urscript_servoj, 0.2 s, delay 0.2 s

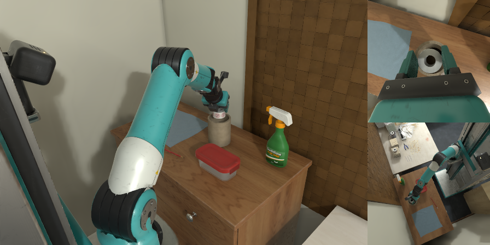R joints -27 47 80 0 12 0, 833 202 168, 58 29 -76, 45 -89 0, 51. Torso joints 760. Camera 71 -523 698, 54 68 -50, 76 -65 -7
servoj([-0.4648, 0.8284, 1.3947, -0.0014, 0.2059, -0.0032])
rq_move(117)
set_torso([0.760])

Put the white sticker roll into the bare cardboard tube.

servoj([-0.4648, 0.8385, 1.3938, -0.0012, 0.1946, -0.0032])
rq_move(144)
